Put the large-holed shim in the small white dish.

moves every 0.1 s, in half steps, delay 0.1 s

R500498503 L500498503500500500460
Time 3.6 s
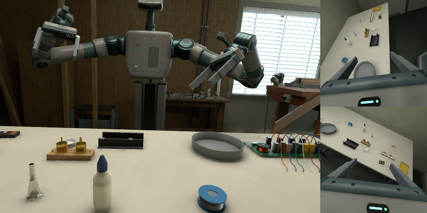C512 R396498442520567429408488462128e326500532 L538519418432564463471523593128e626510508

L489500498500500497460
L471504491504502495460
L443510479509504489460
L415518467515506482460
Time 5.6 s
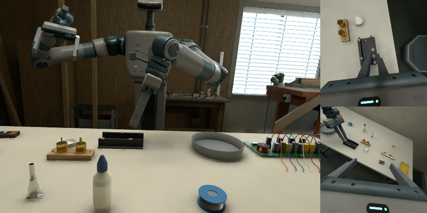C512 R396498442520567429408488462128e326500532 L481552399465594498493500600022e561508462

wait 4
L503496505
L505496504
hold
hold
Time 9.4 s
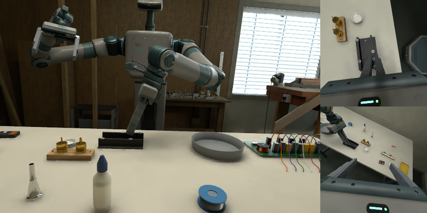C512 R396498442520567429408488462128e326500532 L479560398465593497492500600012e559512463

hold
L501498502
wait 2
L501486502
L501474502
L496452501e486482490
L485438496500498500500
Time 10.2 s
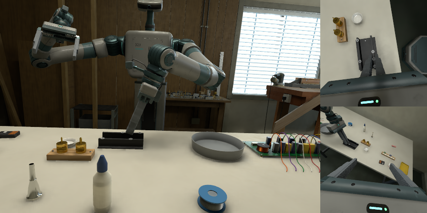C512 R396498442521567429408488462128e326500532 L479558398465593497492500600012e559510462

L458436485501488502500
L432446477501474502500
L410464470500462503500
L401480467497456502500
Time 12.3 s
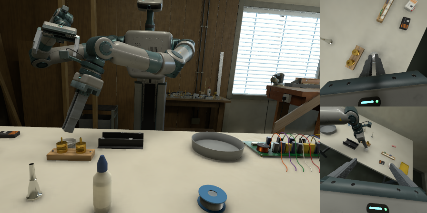C512 R396498442520567429408488462128e326500532 L434557382470592476437499577012e511500461

L497530500
L498522501
hold
L502504503
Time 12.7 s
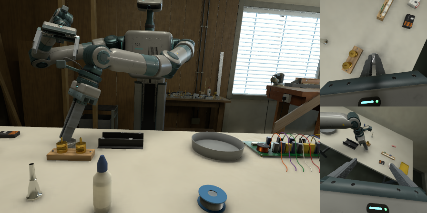C512 R396498442520567429408488462128e326500532 L433562381470592476436499577012e509501462

hold
hold
hold
hold
L502498503500500500510
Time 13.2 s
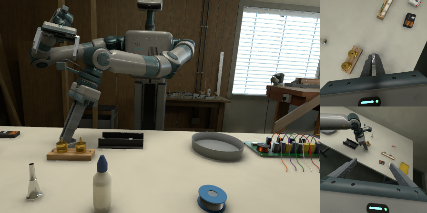C512 R396498442521567429408488462128e326500532 L433563381470592476436500577012e509501462

L502498503500500500503
L502492503
L502484503
L505466504
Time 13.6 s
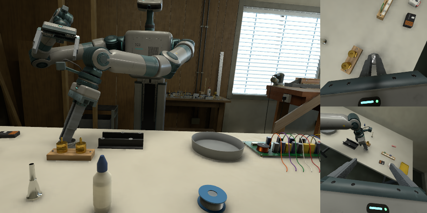C512 R396498442521567429408488462128e326500532 L433563381470592476437500577015e509501462

L506448505
L510426510e513480491
L515410514
L523402518
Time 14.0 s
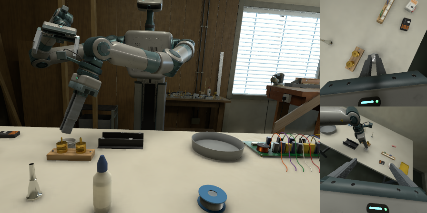C512 R396498442521567429408488462128e326500532 L434552382470592475436500577015e513498461

L528400522
L529406524
L527420525
L522444521
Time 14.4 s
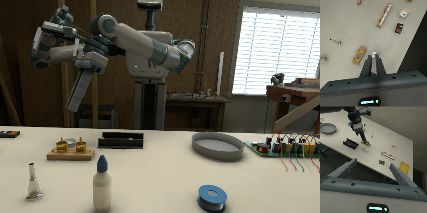C512 R396498442521567429408488462128e326500532 L438536385470592475436500577015e520494458

L514468512
hold
hold
hold
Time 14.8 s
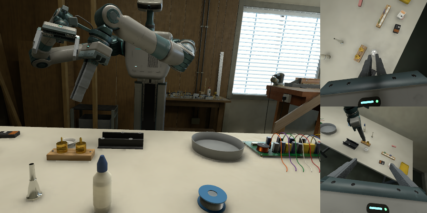C512 R396498442521567429408488462128e326500532 L440532387470592476436500577015e522492457

hold
L502496503
hold
hold
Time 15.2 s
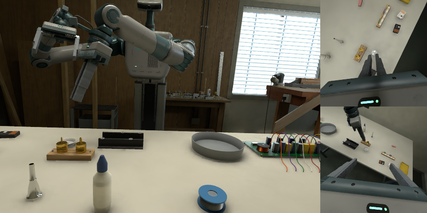C512 R396498442520567429408488462128e326500532 L440532387470592476436500577015e522492457

hold
hold
hold
hold
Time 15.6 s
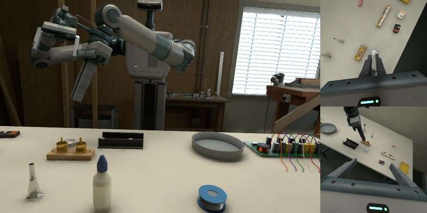C512 R396498442520567429408488462128e326500532 L440532387470592476436500577015e522492457

done
